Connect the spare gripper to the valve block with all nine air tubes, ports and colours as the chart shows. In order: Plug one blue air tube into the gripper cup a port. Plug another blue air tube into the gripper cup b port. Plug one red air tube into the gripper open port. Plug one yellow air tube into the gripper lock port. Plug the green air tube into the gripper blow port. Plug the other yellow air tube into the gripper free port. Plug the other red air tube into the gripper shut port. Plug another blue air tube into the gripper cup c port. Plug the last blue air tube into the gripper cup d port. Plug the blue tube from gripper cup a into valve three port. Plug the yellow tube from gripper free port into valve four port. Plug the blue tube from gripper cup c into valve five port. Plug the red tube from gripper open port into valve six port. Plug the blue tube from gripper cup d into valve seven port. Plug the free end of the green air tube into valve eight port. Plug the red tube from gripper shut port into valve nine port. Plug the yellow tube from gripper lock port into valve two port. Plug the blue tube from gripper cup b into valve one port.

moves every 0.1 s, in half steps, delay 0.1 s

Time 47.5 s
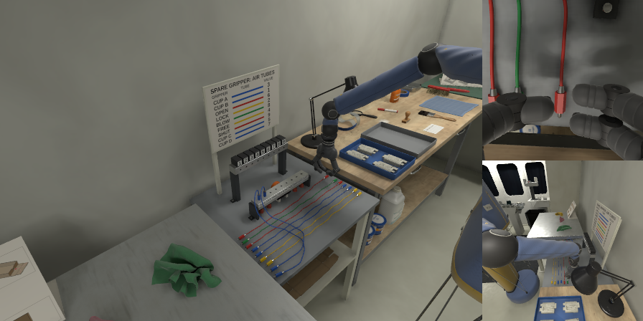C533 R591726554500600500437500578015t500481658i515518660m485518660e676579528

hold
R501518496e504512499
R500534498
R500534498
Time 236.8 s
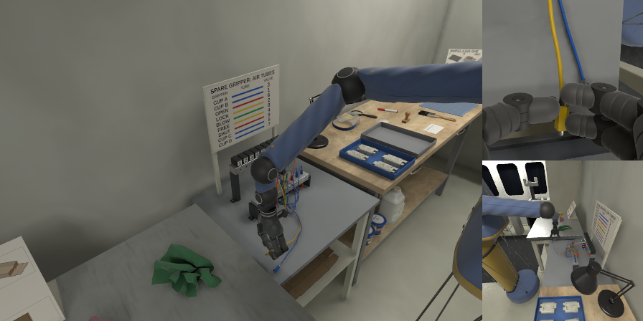C533 R510721426506599489551488415002t500486659i515507661m485513660e581585485

hold
hold
Rm500494497
hold
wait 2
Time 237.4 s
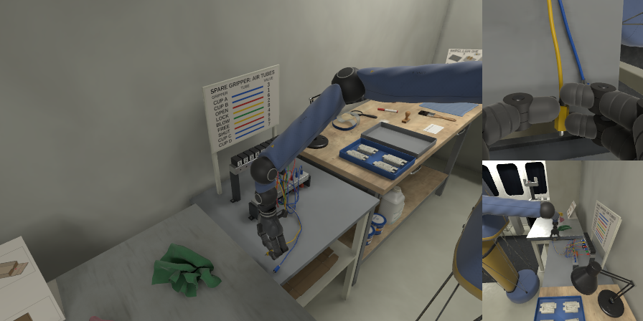C533 R510721426506599489551488415002t500486659i515507661m485513660e581585485

hold
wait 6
R500470510502512498500t500508495i500493496
R500436522507524497500t500512493i500490494m500490495
R503410533509534495500t500513492i500489493m500489494e535438544
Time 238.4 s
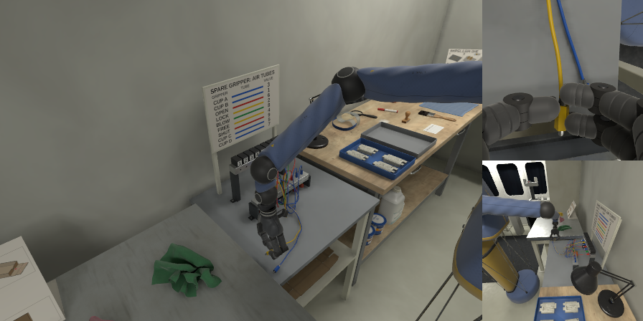C533 R510717427506599490546488412002t500486659i515506660m485513660e582582487

R504398539509540493500t500514492e539432545
R502388547510544491500m500488494e541430545
R502386551510548491500i500489494e543430544
R497396568512552492500t500512492i500489494e544434540
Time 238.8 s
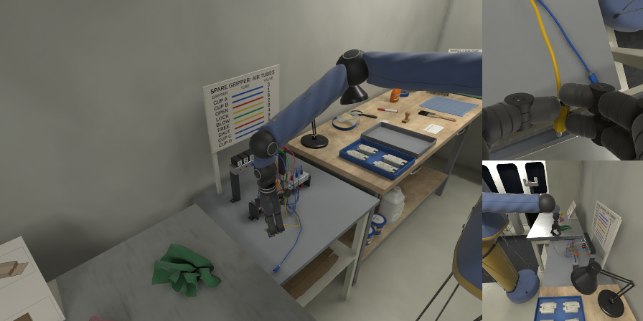C533 R511694436508600495517493402000t500488658i515505659m485513661e586567493

R491410588513552492500m500483491e541430535
R487432603513554494500t500508496i500491496m500493497e533408524
R483452613515554494500e519384507
R482472592513542496500i500494496e517412505
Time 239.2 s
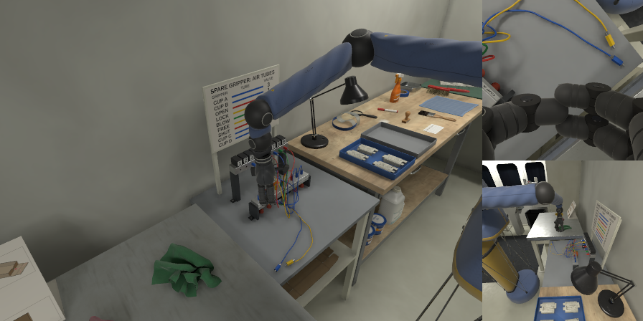C533 R509676457511599500476503403000t500493656i515502658m485504657e587548493

R491490543506520499500t500507496i500496497m500496498e522464514
Rt500506497i500497498m500497499
Rt500506496i500496497m500496498
R500500498500500500500t500504498i500497498m500497499
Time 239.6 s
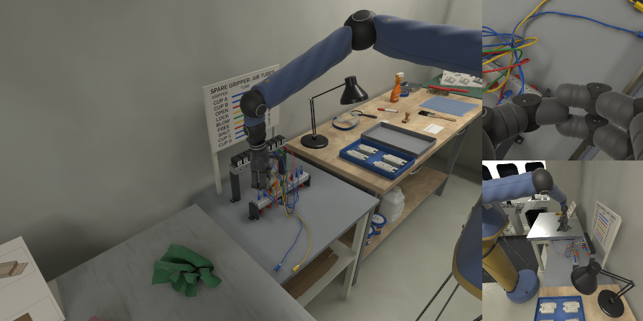C533 R508674466512599503463507407000t500494656i515503659m485505658e587543492

Rt500501499i500499499m500500499
Rt500498501i500502501m500502501
R499502496t500497501i500503501m500503501
Ri500502501m500502501
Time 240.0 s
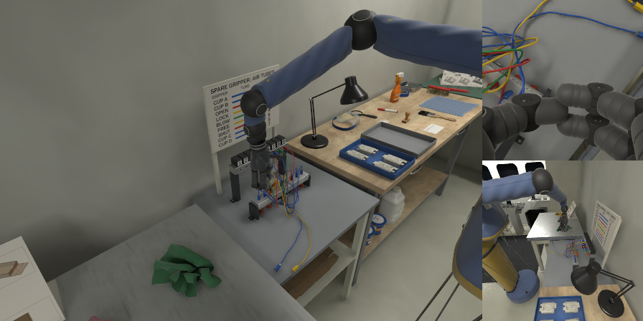C533 R508674466512599502463507407000t500493657i515505659m485506659e587543492

hold
R512500488500496502500t500498500i500502500m500502500
R531502475497488504500t500494501i500507501m500505501
R553506462497480508500t500491501i500511501m500509501
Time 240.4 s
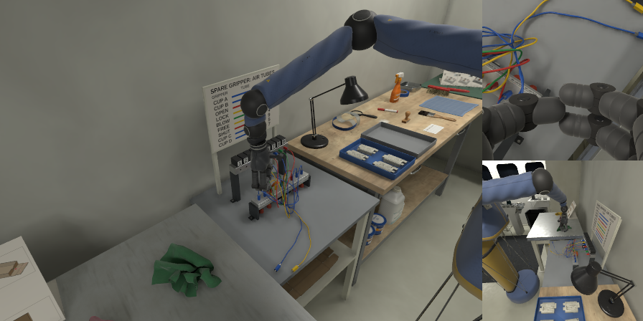C533 R510674465511599502465506407000t500490657i515507659m485508659e590543495

R569512451496474510500t500492501m500508501e583492563
R574514447496472512500i500506500e583492559
R567514448496474510500
R554510458497480508500
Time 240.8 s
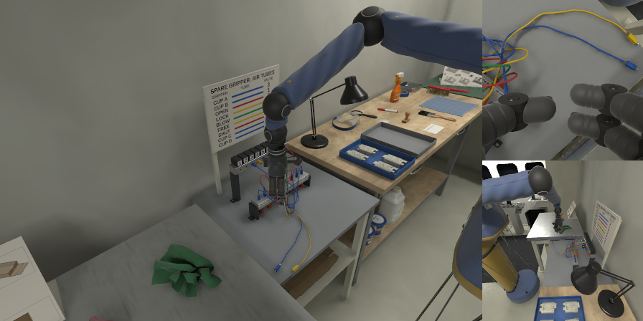C533 R524676455503600502483502401013t500481658i515517660m485517660e600542502

R537508472497486504500
R519504483498492502500
R505502493
hold
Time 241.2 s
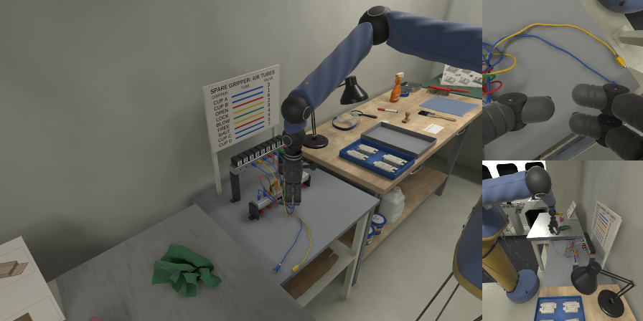C533 R531677450500600500492500400014t500481658i515517660m485517660e604542505

hold
R501504480498492498500
R501504460498486498500
R501506435496478497500
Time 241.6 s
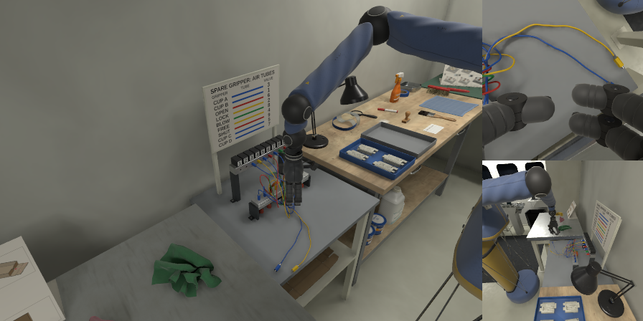C533 R532678448501600499496499400014t500481658i515517660m485517660e602543504

R502512417494470497500e489502494
R504532403492458497500
R504556403493450495500
R505588422491450494500
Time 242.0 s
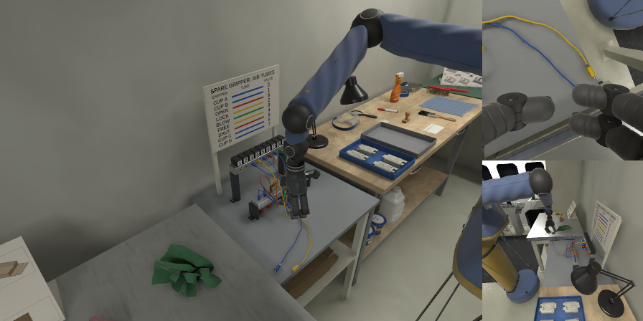C533 R532683429504600496523495403014t500481658i515517660m485517660e590547496

R503608444488452496500e485568493
R502618462488454498500e492572499
R501618470490458500500e496576497
R502612478492468501500e504572501
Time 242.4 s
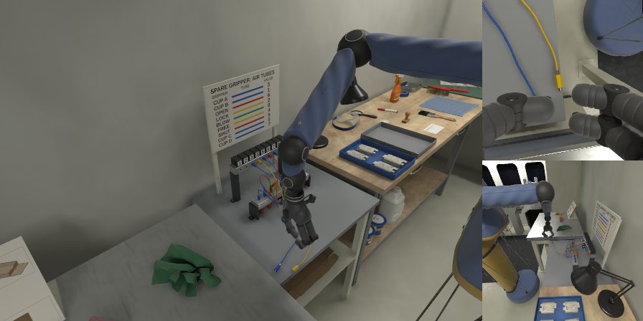C533 R533706418510599490555486418014t500481658i515518660m485517660e582564489

R502598486496480501500e509562506
R501574494e516546511
R501552496500498502500
R500526500
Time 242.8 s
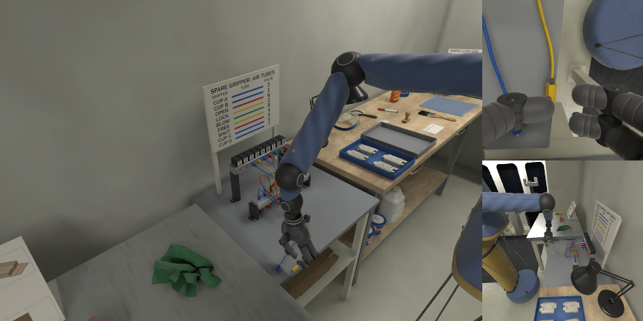C533 R533724415511599488565484426014t500481658i515518660m485517660e579575486

hold
hold
hold
R498520502
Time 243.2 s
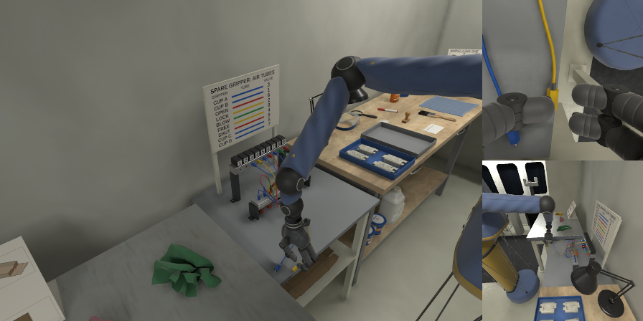C533 R533726416511599488566484426014t500481658i515518660m485517660e580576486

R497538504500502500500
R497538504
R498528502e531528523
R498520502502500500500e534532526
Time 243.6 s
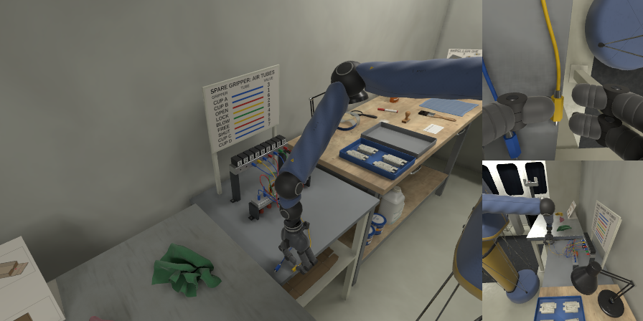C533 R533733417511599488565484426014t500481658i515518660m485517660e581583486

R498514502504500503500e534526526
R495508503504500503500
R491504507505500505500
hold
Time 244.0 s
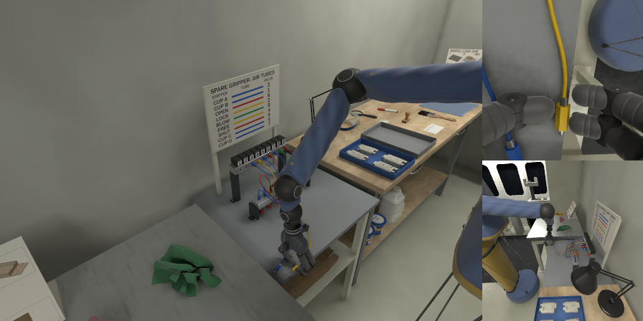C533 R532735418509599490565486425014t500481658i515518660m485517660e582586486

hold
hold
Rt500502501i500498500m500498500
Rt500506500i500495500m500495500
Ri500495500m500495500
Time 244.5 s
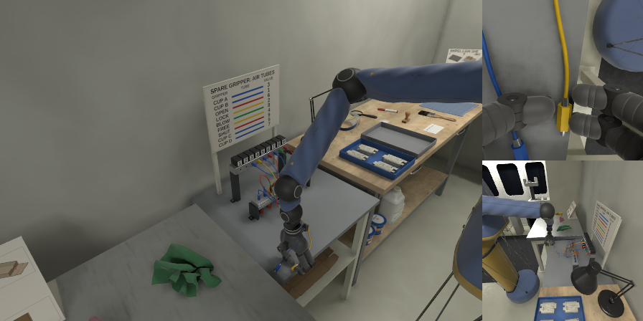C533 R531735418508599491565488425012t500482659i515517660m485517660e582586486

Ri500495500m500495500
Rt500498500i500495500m500500499
Ri500495500
Ri500494499
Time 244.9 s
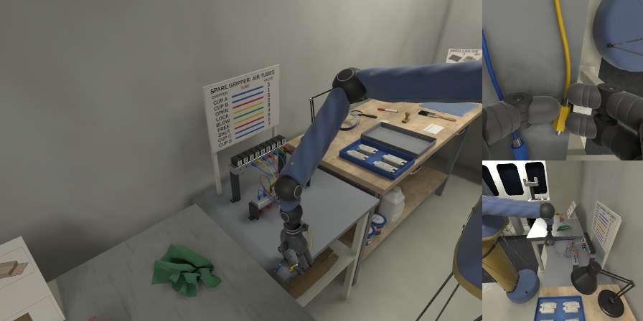C533 R532735418508599491565488425005t500485659i515511661m485514660e582586486

Ri500494499
Ri500494499
Rt500501500i500498500
R498502498t500504499i500499499m500498500
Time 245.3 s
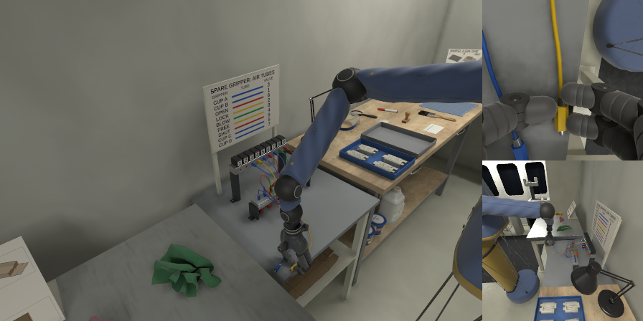C533 R532735418508599491565488425005t500483659i515506661m485514660e582586486

Rt500505498i500498498m500497499
hold
R500494498
R500484498
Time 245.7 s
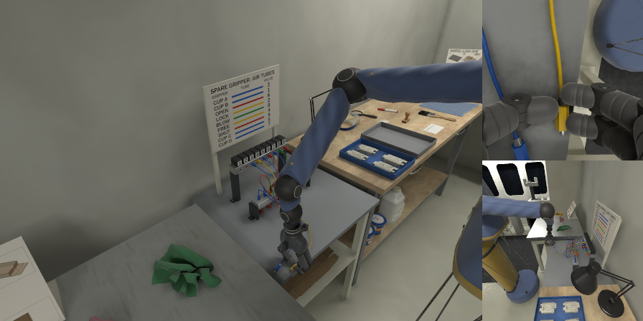C533 R531735418508599491565488425003t500485658i515507661m485514660e582586486

R500470500m500497499
R504458501t500504499i500496498
R504452503t500504498m500497498
R504452503t500505498i500495497m500496498
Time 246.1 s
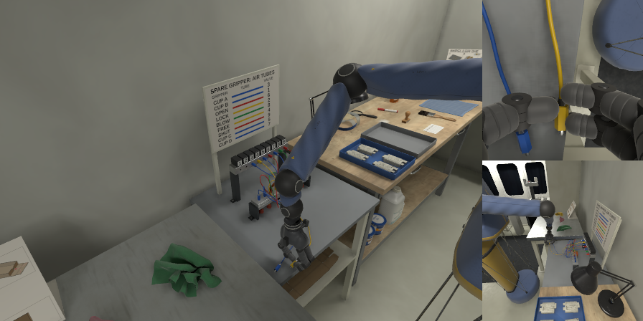C533 R532727419508599491565488425003t500485658i515507661m485513660e583580489

R502468500
Rt500505497m500495498
R500500498t500506497i500494497
hold
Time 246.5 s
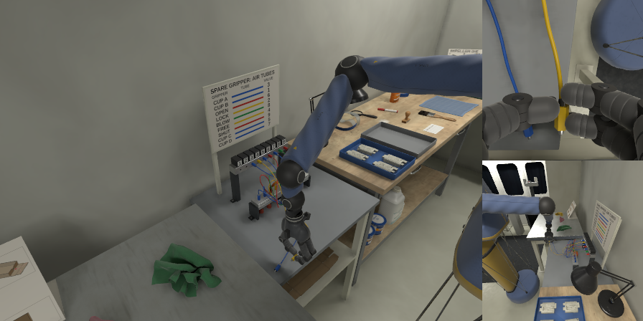C533 R533722419508599491565488425003t500486658i515507661m485513660e584577490

hold
R500480502502508498500t500508496i500492496m500493497
R501450508505518497500i500492495e529458531
R500422514505526495500t500509495i500491495e534440536
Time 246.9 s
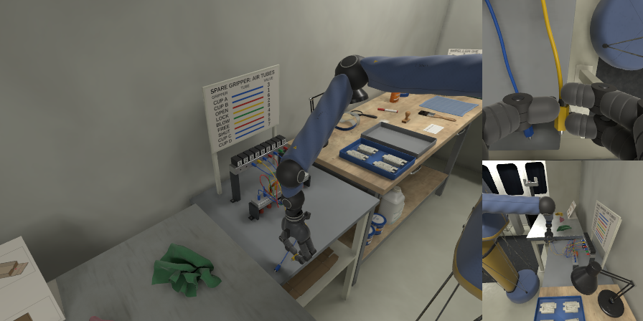C533 R533718420508599492562488422002t500486658i515507661m485513660e585573491

R501404516507534495500m500492496e540432539
R500392522509540495500t500510495e544426540
R498386526509542493500t500510494i500490494m500491495e546426538
R493392541509546493500t500511494e549426537
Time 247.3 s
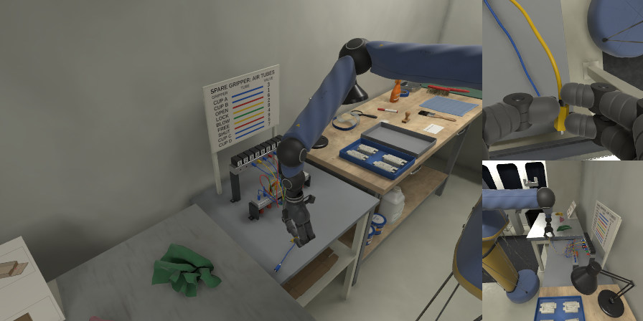C533 R533696425509599495539492408002t500486659i515507661m485513660e589558495

R486402557511550494500
R473420577513552494500
R465448589511552494500t500512493i500488493m500490495e539438523
R458464603513550496500e534436516
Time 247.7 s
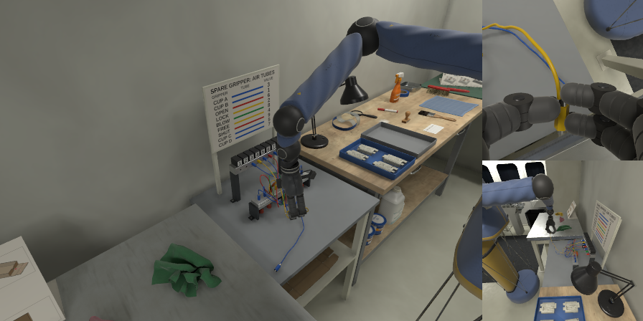C533 R529677439511599499502498400001t500486659i515507661m485513660e593545498

R454480606513546496500t500513492m500489494e530464517
R454496608512542498500e527494521
R453502610512540500500e525504520
R453506610512540500500e519510517
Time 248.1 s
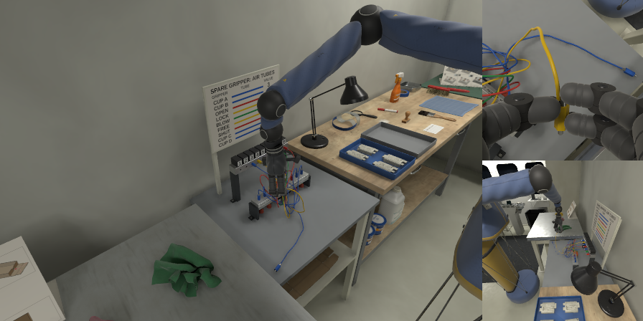C533 R519673463513599503468507405001t500486659i515507661m485513660e593541497

R454504608514540500500e512516512
R454504608514540500500e509516510
R454506608514540502500e503518507
R454508606514540502500e498522502
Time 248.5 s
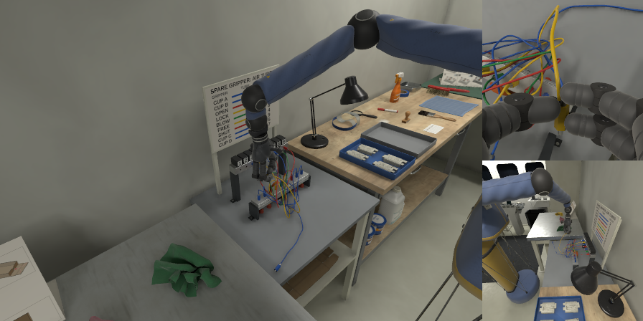C533 R509674488515599506441514421001t500486659i515507661m485513660e589545494

R455512600514536502500
R459522584512528502500
R467538561510518502500
R475546542506508501500
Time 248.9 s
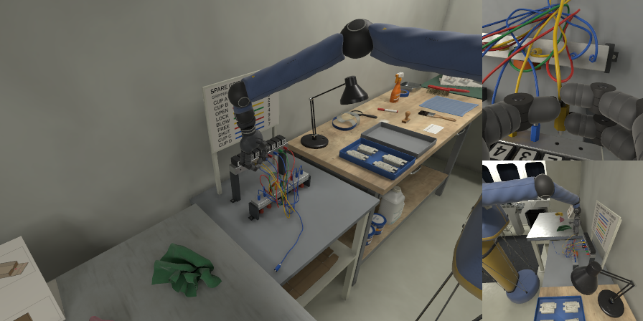C533 R500677508516598509423518439001t500486659i515507661m485513660e582553489

R482548525504502501500
R487544516
R490538511
R493522507
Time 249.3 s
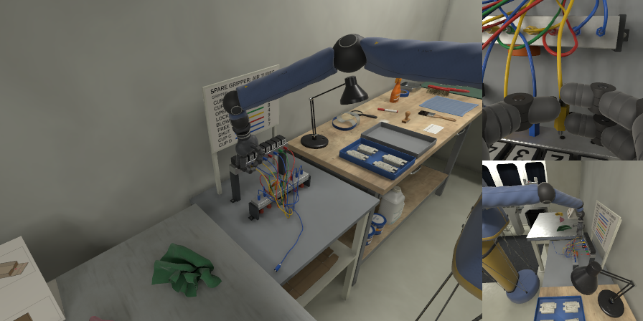C533 R496687514517598510422519441001t500486659i515507661m485513660e577562484

R496510501
hold
hold
hold
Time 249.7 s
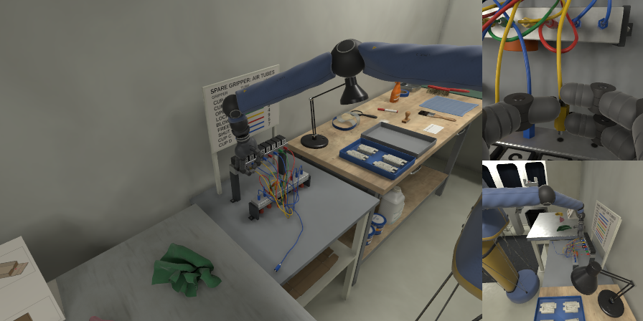C533 R495688515516598510422519441001t500486659i515507661m485513660e577563484

hold
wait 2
R500502500504496503500
R499504504505494505500
R497504504
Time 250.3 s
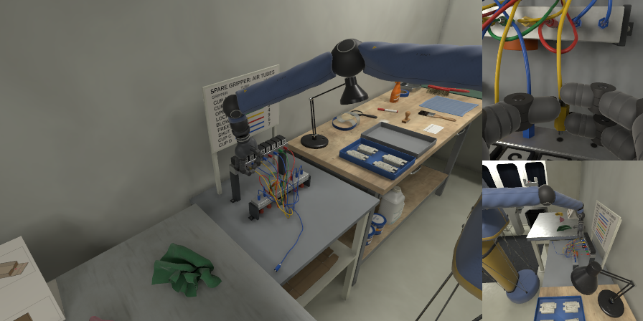C533 R495689515515598512423519440001t500486659i515507661m485513660e578562486

R495502503
R493500503
R495500505
R495500507
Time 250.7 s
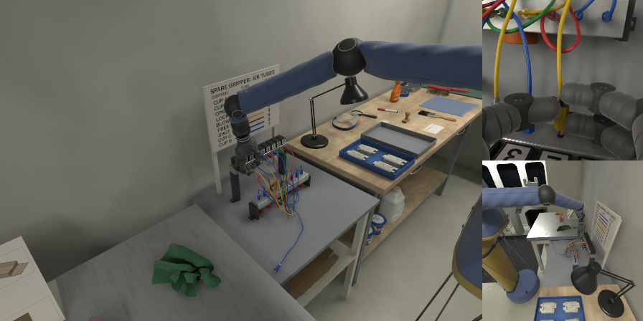C533 R494689517514598513423519439001t500486659i515507661m485513660e578562485

R493500507
R492500509
R490500511
R490498512
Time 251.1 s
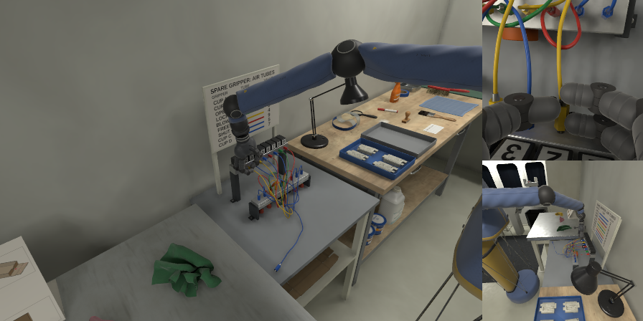C533 R493689518514598513423519439001t500486659i515507661m485513660e576564484

R488498512
hold
R493498507
R495498507502500500500
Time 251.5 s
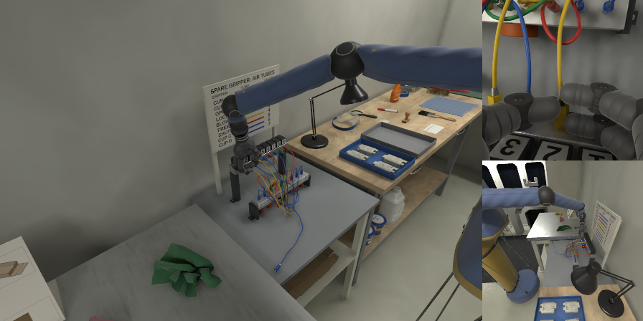C533 R493689519514598513423519439001t500486659i515507661m485513660e576564483

hold
hold
R496500501i500487492m500488494
R498500498t500509494i500493494m500492495
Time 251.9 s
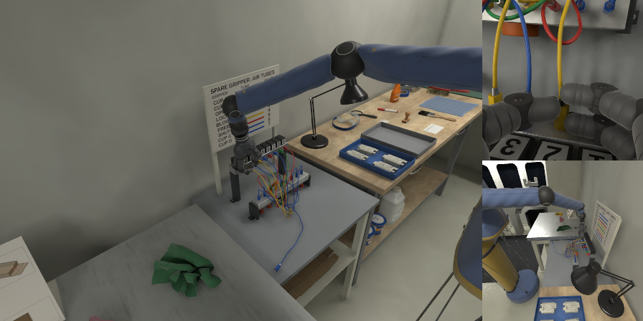C533 R493689519514598513423519439001t500486659i515507661m485513660e576564483

R499500496t500501498i500503497m500499498e521488520
R499498496t500495500i500510499m500504500
R497484493t500494500i500510499m500505500
R495468491500500500500m500505500
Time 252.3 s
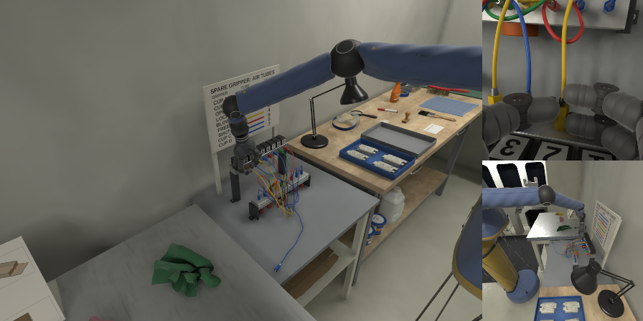C533 R493689518514598513423519439007t500484658i515512660m485514660e576562483

R495452481498496500500t500498500m500504500
R498448463496490499500i500501500
R509462435494478499500m500501500
R520482406492464497500m500499500
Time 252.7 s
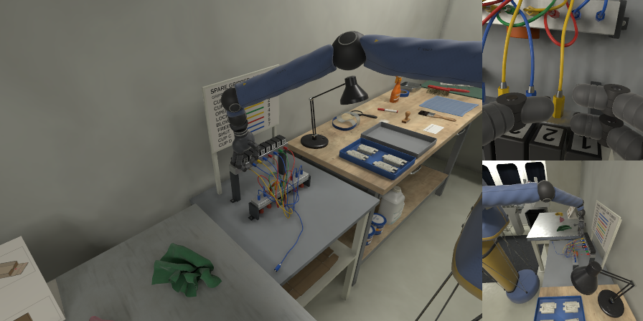C533 R492679513513598513427518434016t500481658i515518660m485519660e579553486

R525490389492456497500e544456538
R526494383490454498500e541460535
R528496381488454498500e539466533
R528496381488454498500
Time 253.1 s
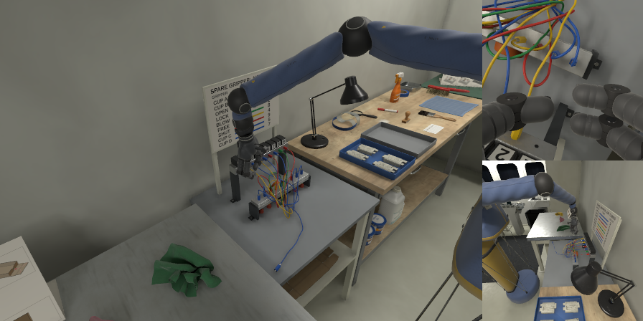C533 R498677489510599511452515413015t500481658i515518660m485518660e583544489

R528496381490454498500
R528498381490454498500
R528500381490452498500e520478514
R526506381490452498500e513482508
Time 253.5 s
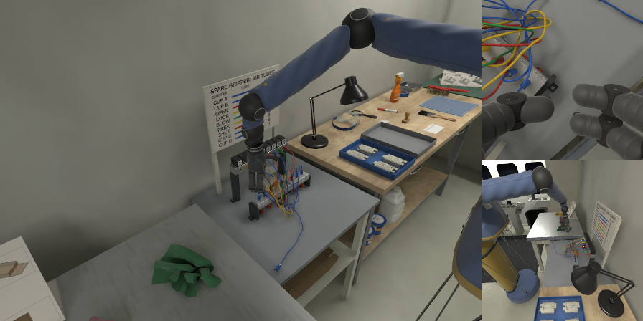C533 R505676464507599508486509401015t500481658i515518660m485518660e584540489

R525522385492450499500e509496508
R524542391492448501500e503512507
R522562402492448501500e501526506
R519578412492448501500e497538506
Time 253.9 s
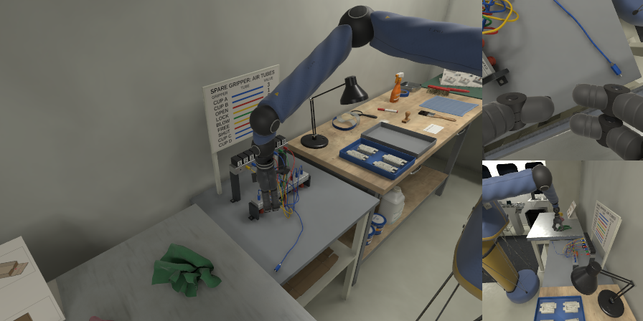C533 R510682440505600505524504403015t500481658i515518660m485518660e579542484

R515592425492450501500e495548503
R513600433493452503500e495554503
R512604441495454503500e496560501
R511602445495458503500e497566504
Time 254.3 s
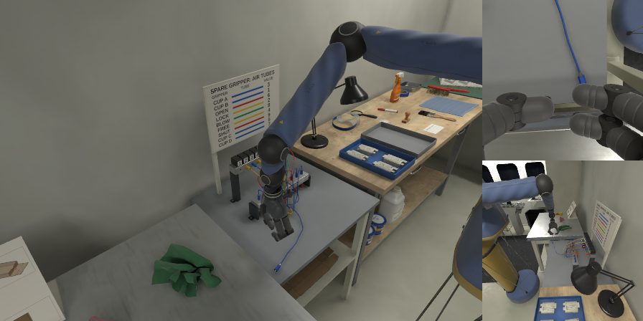C533 R514702425503600502558500419015t500481658i515518660m485518660e572555478

R509596461497470504500
R504586476497482504500e524584526
R502570488e530574529
R502548498500498502500e524540524
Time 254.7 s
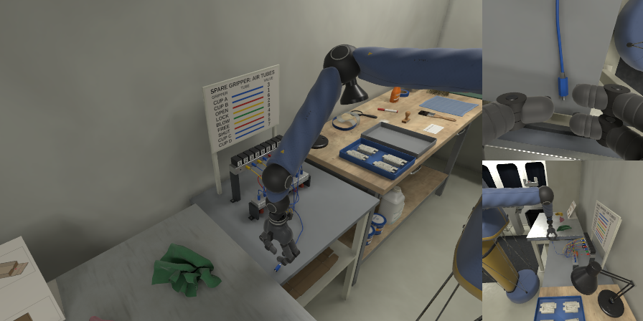C533 R515722417501600500573499432015t500481658i515518660m485518660e571572476

R500524500
hold
hold
hold
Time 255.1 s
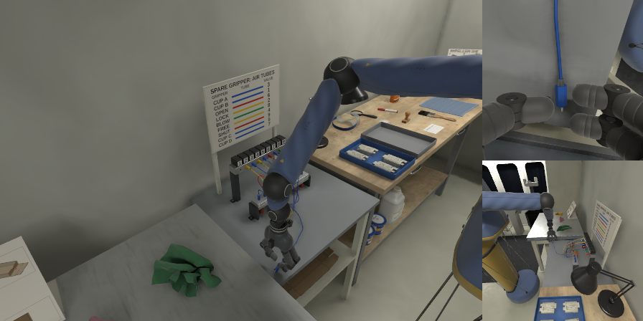C533 R515726417500600500574500432015t500481658i515518660m485518660e571574476

R504518503500492500500e529520531
R507534505500486500500e535542534
R507538505500488500500e534538530
R504528503502494500500
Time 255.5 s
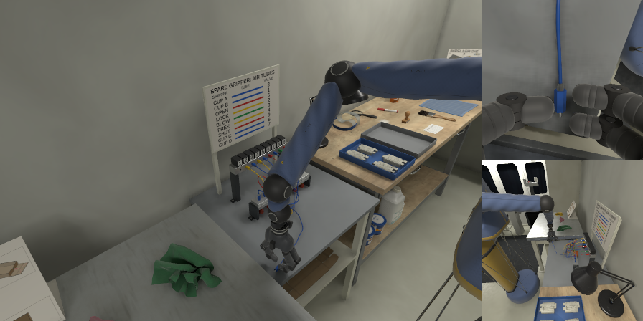C533 R516731418500600500578499437015t500481658i515518660m485518660e573581478

R500522498
R498516498
R500510498
hold
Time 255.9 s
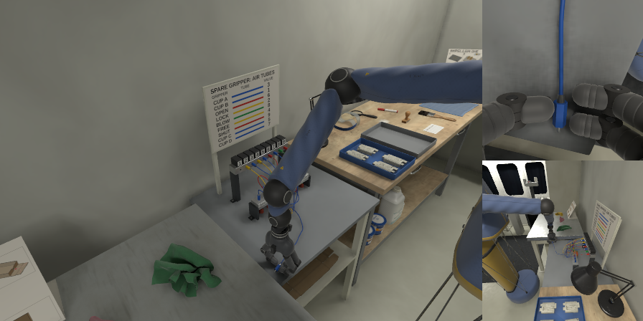C533 R516735419500600500579500438015t500481658i515518660m485518660e573584477

hold
hold
Rt500504500i500496500m500496500
Rt500505500i500495500m500495500
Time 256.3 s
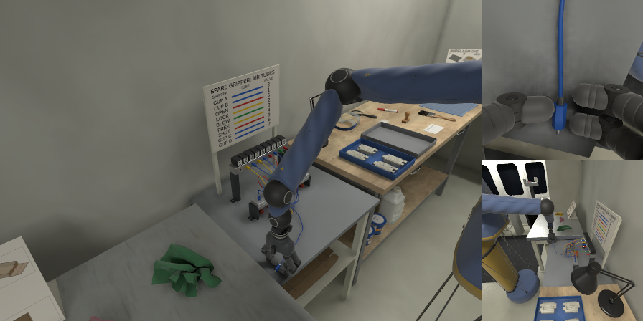C533 R516735419500600500579500438014t500481658i515517660m485517660e573584477

Rm500495500
Rt500504500i500495500m500495500
Rt500503500i500495500m500495500
Rt500498500i500495500m500500499
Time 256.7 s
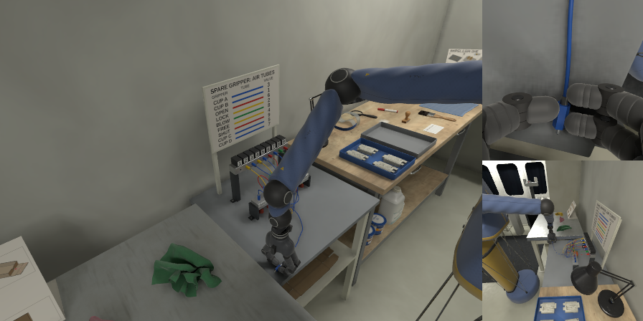C533 R516735419500600500579500438004t500486659i515511660m485512661e573584477

Ri500495500m500501499
Ri500495500
Ri500495500
Rt500501500i500500499
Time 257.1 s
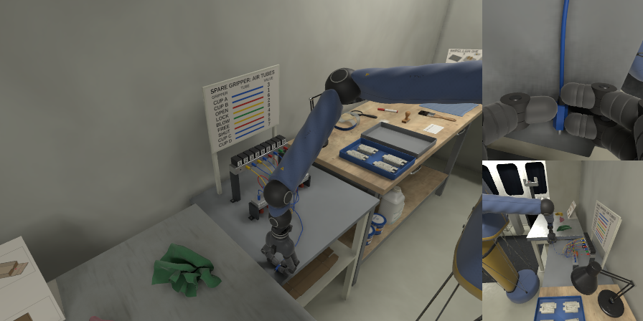C533 R516735419500600500579500438004t500483659i515506660m485513660e573584477

Rt500504499i500499499m500498500
Rt500504498m500497499
R498500498i500498499
R498492498t500503499
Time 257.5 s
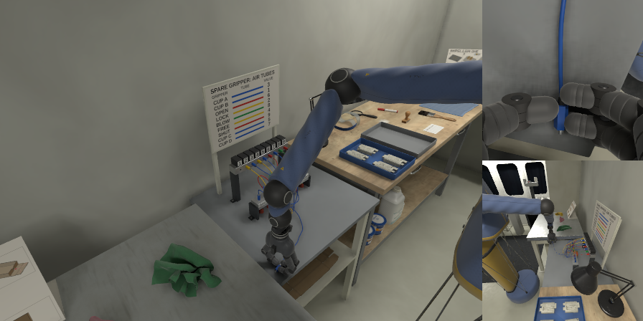C533 R516735419500600500579500438003t500485659i515507660m485513660e573584477

R500480498
R502464500
R502454502
R502452502t500503498
